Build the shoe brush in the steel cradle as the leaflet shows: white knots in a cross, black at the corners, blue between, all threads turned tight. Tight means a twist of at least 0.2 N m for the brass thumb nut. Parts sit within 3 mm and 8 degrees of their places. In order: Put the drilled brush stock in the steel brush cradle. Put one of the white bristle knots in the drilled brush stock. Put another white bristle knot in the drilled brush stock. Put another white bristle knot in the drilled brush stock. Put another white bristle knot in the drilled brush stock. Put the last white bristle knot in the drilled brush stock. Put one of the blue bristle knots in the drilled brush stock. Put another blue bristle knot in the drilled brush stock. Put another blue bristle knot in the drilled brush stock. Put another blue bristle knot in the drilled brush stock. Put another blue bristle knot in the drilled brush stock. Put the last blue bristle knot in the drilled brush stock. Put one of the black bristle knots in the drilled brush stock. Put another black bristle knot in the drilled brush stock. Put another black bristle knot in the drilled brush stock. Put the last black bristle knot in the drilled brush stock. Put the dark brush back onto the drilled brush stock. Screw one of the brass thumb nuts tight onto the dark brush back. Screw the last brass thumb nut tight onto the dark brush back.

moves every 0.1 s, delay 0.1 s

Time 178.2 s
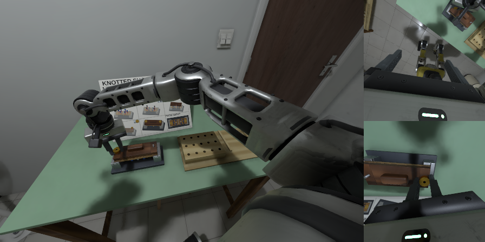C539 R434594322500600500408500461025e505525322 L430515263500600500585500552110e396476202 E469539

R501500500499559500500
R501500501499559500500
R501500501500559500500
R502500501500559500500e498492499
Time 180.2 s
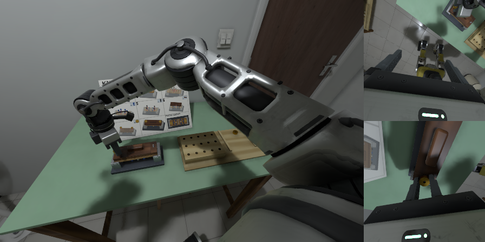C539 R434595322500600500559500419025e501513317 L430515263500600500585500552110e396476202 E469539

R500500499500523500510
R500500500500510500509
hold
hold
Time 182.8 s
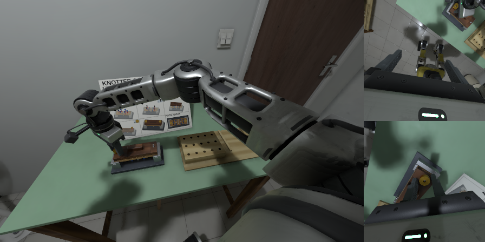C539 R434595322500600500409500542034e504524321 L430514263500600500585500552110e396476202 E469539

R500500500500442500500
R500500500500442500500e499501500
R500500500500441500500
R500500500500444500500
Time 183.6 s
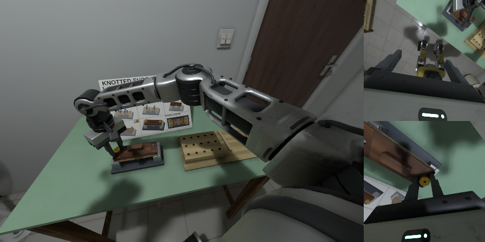C539 R434595322499600499452499412024e505526322 L430514263500600500585500552110e396476202 E469539

hold
hold
hold
R500500500500525499500
R500500500500550499500
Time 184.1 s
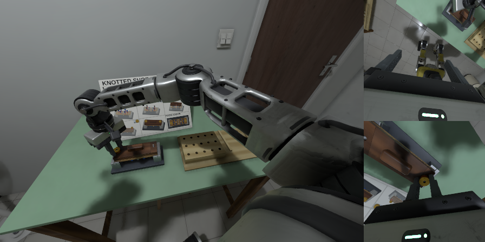C539 R434595322500600499450499413024e505526322 L430514263500600500585500552110e396476202 E469539

R500500500500558500500
R501500500500559500500e501494500
R501500500500559500500
R501500501500559500500
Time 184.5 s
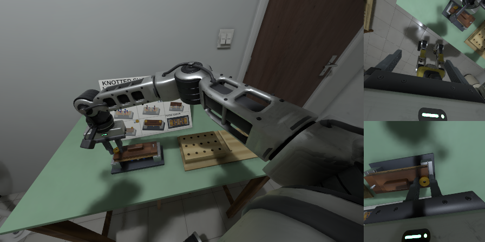C539 R434595322500600500404500472024e505525322 L430514263500600500585500552110e396476202 E469539

R501501501500559500500
R501501500500559500500
R501500500500559500500
R502500500500559500500e499493499
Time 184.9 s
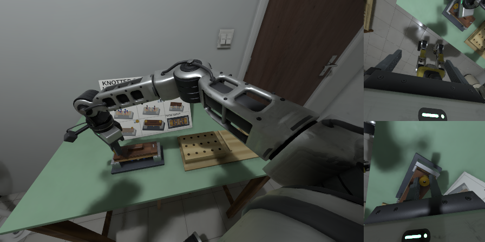C539 R433595322499600500425500566024e504524321 L430515263500600500585500552110e396476202 E469539

R502500501500559500500
R502501500500559499500
R502501500500559499500
R502500500500559500500
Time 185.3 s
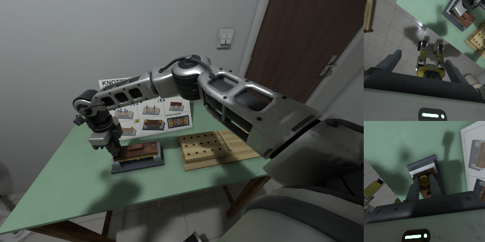C539 R433595322500600500505500600024e504521321 L430514263500600500585500552110e396476202 E469539

R502500500500559500500
R502501500499559500500
R502501500499559500500e496491497
R502500499500559499500
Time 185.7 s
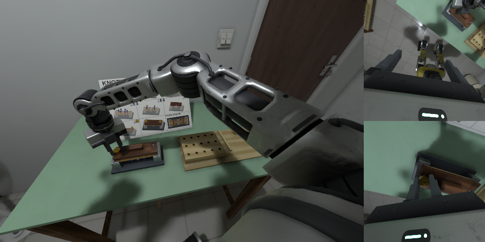C539 R433595322499600500574500567024e503519320 L430514263500600500585500552110e396476202 E469539

R502500499500559499500
R501500499499559500500
R501500499499559500500
R501500499499559500500
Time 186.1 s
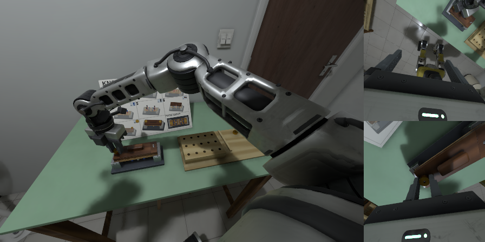C539 R434595322500600500599500484024e502516319 L430515263500600500585500552110e396476202 E469539

R501500499499559500500
R501500499500556500500
R501500500500540499500
R500500500499523500510
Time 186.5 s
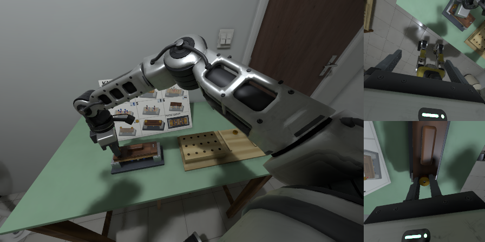C539 R434595322500600500544501410024e501513317 L430515263500600500585500552110e396476202 E469539

R500500500500510500500
R500500500500503500500
hold
R500500500
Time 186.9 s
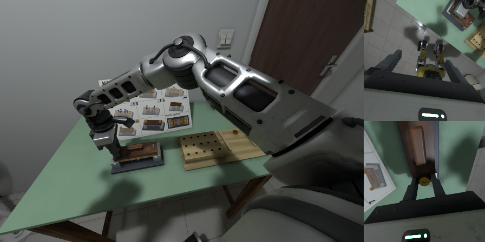C539 R434595322500600500531500405034e500512317 L430515263500600500585500552110e396476202 E469539

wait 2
R500500500500475500500
R500500500500450500500
R500500500500442500500
R500500500501441500500
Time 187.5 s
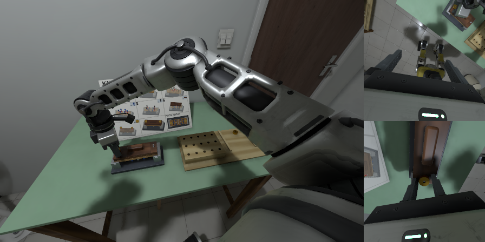C539 R434595322500600500563500422034e501514318 L430515263500600500585500552110e396476202 E469539

R500500500501441500500
R500500500500441500500
R500500500500441500500
R500500500500441500500
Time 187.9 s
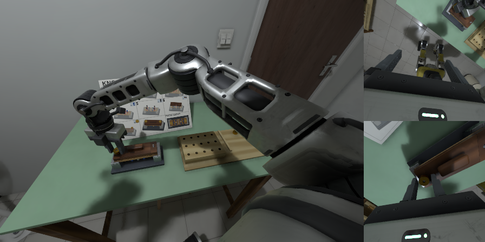C539 R434595322500600500599500490034e502517319 L430515263500600500585500552110e396476202 E469539

R500500500500441500500
R500501501500441500500e501503501
R500500500500441500500
R500500500500441500500
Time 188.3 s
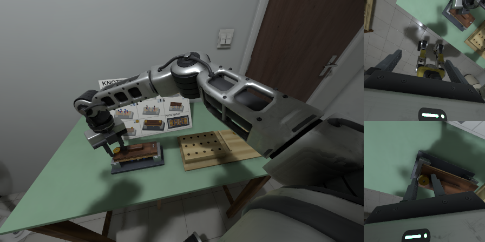C539 R434595322500600500570500571034e503520320 L430515263500600500585500552110e396476202 E469539

R500500500500441500500
R500500500500442500500
R500500500500441500500
R500500500500441500500
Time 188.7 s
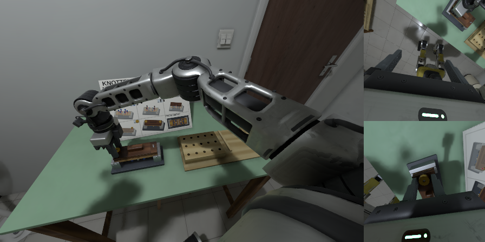C539 R434595322500600500488500599034e504522321 L430515263500600500585500552110e396476202 E469539

R500500500500441500500
R500500500500441500500
R500500500500441500500
R500500500500443500500
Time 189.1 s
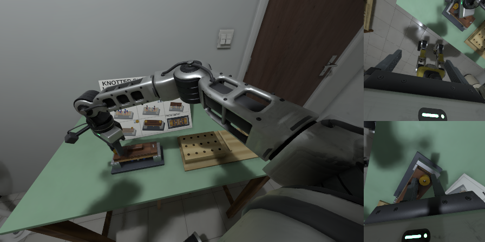C539 R434595322500600500415500552034e504524321 L430515263500600500585500552110e396476202 E469539

R500500500500450500500
R500500500500460500466
R500500500500477500500
hold
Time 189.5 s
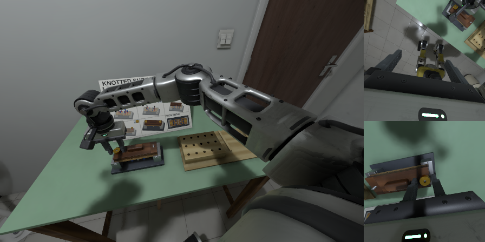C539 R434595322500600500405500469029e505526322 L430515263500600500585500552110e396476202 E469539

hold
R501500500
hold
hold
R501500500500525500500e498494499
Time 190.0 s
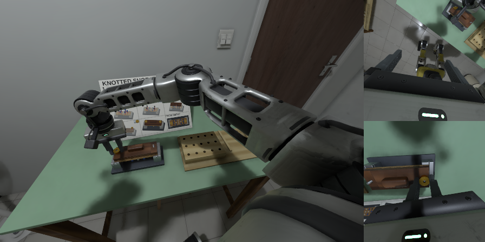C539 R434595322500600500407500463024e505526322 L430515263500600500585500552110e396476202 E469539

R501500500500550500500
R501500500500559500500
R501500500500560500500
R501500500500560500500
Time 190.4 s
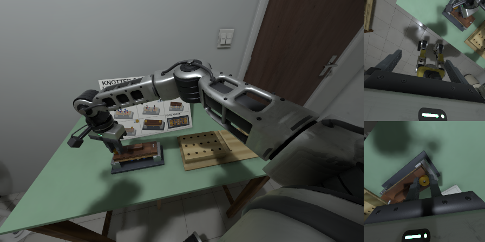C539 R434595322500600500405500531024e504524321 L430514263500600500585500552110e396476202 E469539

R501500500500560500500
R501500500500560500500
R501500500500561500500
R501500500500561500500
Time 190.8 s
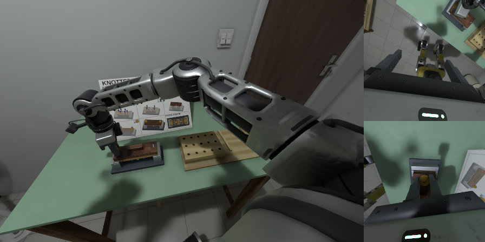C539 R434595322500600500464500593024e504523321 L430514263500600500585500552110e396476202 E469539

R501500500500560500500e499492498
R501500500500560500500
R501500500500560500500
R501500500500560500500
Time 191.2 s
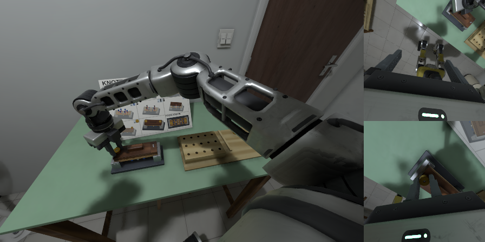C539 R434595322500600500551500586024e503520320 L430514263500600500585500552110e396476202 E469539

R501500500500560500500
R501500500500560500500
R501500500500559500500
R501500500500555500500
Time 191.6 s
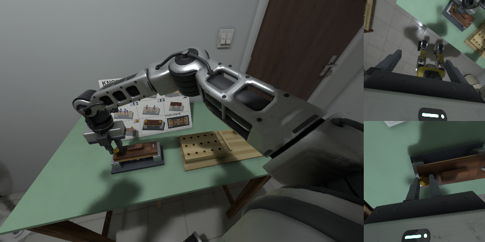C539 R434595322500600500597500524024e502518319 L430514263500600500585500552110e396476202 E469539

R501500500500548500500
R501500500500530500500
R501500500500512500500
hold
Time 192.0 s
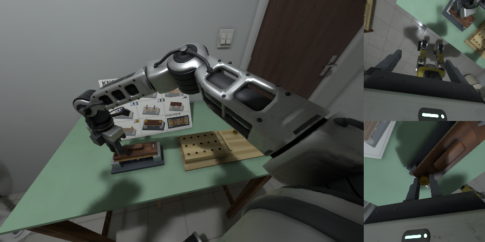C539 R434595322500600500591500460024e502516319 L430514263500600500585500552110e396476202 E469539

hold
R502500500500501499515
hold
R501500500
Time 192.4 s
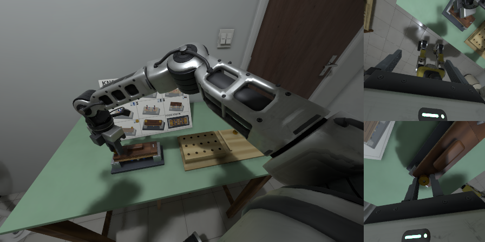C539 R434595322500600500591500459029e502516319 L430514263500600500585500552110e396476202 E469539

hold
R499498500
R500488500e501489498
R503477501500499500500
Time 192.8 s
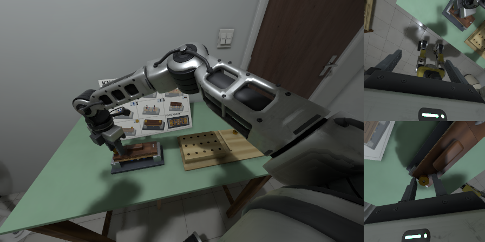C539 R434595322501600500591500458039e502516319 L430514263500600500585500552110e396476202 E469539

R516477505500491500500
R532484510499482500500
R548493515500475500500
R557499518500470500500
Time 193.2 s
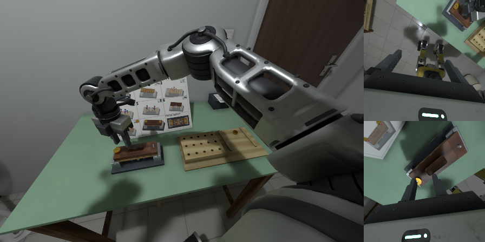C539 R444586325500600500597500476039e510509322 L430515263500600500585500552110e396476202 E469539

R561502519500469500500
R561504519500469500500
R561504519500469499500
R561504519500469499500
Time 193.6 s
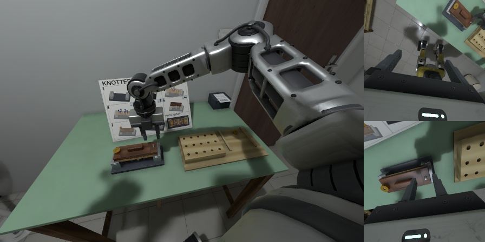C539 R470587334499600501597500523039e535507329 L430515263500600500585500552110e396476202 E469539

R561504519500469499500
R561504519500469499500e556507492
R561504519500468499500e555507487
R560504519499468500500e554516484
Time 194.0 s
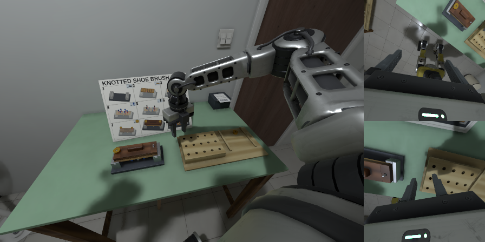C539 R497588342500600501576500565039e561510328 L430515263500600500585500552110e396476202 E469539

R561504519500469499500e551521481
R561504519500469499500
R560503519500468499500
R561504519500468499500
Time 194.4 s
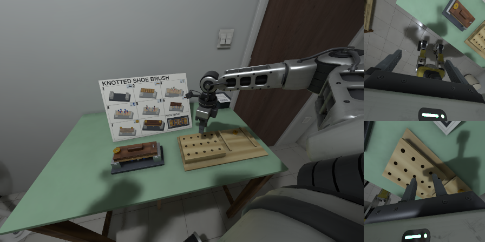C539 R521590350500600500543500590039e584518320 L430515263500600500585500552110e396476202 E469539

R561504519500469500500
R560504519500469500500
R558508518500469499500
R554512517500470499500
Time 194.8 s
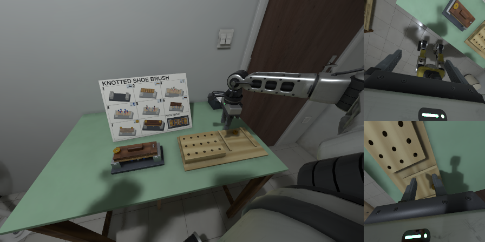C539 R551592359499600500492500600039e599525308 L430515263500600500585500552110e396476202 E469539

R542518513501475500500
R528522509501481500500
R515519505500489499500
R505513502
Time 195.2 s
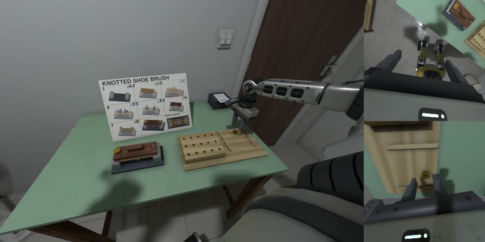C539 R567600364499600500459500591039e603529303 L430515263500600500585500552110e396476202 E469539

R501507500
R500503500
hold
hold
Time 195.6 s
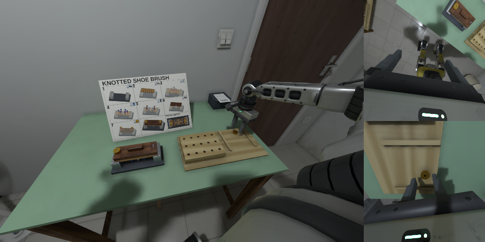C539 R568603365500600500458500591039e602529304 L430515263500600500585500552110e396476202 E469539

hold
R500504501
R500510501
R500517501
R500519501
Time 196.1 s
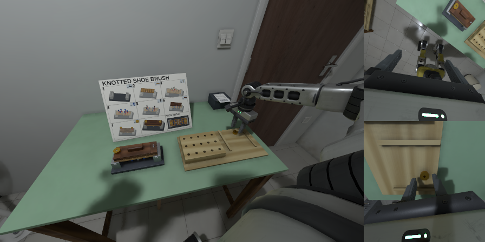C539 R568605365500600500458500591039e602529305 L430515263500600500585500552110e396476202 E469539

R500513500
R500506500500500500461
R500502500
hold
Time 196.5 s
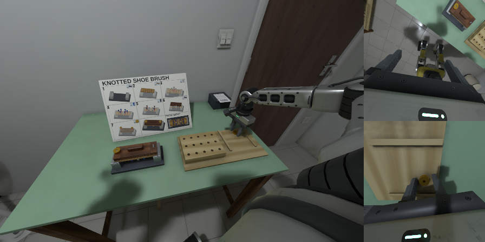C539 R568611365500600500458500591025e600529307 L430515263500600500585500552110e396476202 E469539

hold
R500499500
R500489500
R500477500
R500468500
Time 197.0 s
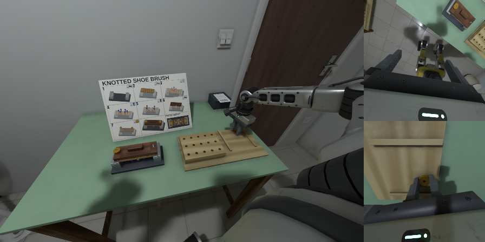C539 R568609365500600500458500591024e601529306 L430515263500600500585500552110e396476202 E469539

R499463499500498500500
R493459498500488500500
R485459495500476500500
R467469489500468500500
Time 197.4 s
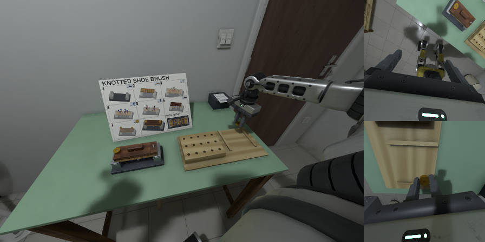C539 R567595365500600500455500589024e603528303 L430515263500600500585500552110e396476202 E469539

R450482484500464500500
R441492481500463499500
R439497480499463500500
R439500480499463500500
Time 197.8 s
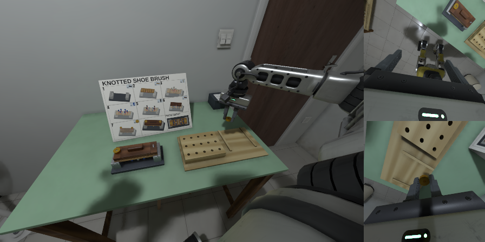C539 R547583358500600501414500551024e599526308 L430515263500600500585500552110e396476202 E469539

R439500480500462501500e469487526
R440500480500462501500e464485526
R440499480500463501500
R439500480500463500500
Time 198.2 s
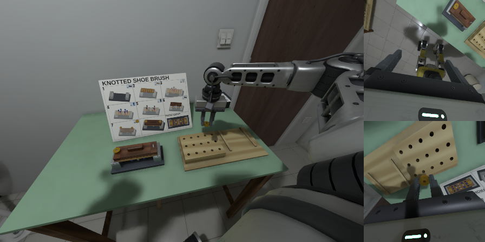C539 R520583349500600500400500495024e586520319 L430515263500600500585500552110e396476202 E469539

R439500480500463500500
R439499480499463501500
R440499480499463501500e446494514
R441500480500464500500
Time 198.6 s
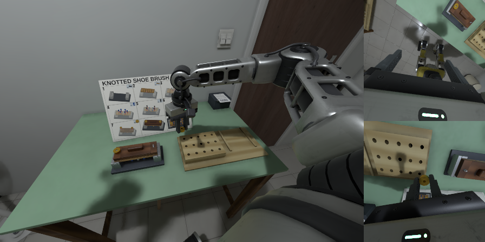C539 R494583340500600500419500441024e564517329 L430515263500600500585500552110e396476202 E469539

R444501482501466500500
R454506485500471501500
R467512489500477501500
R482513494500487501500
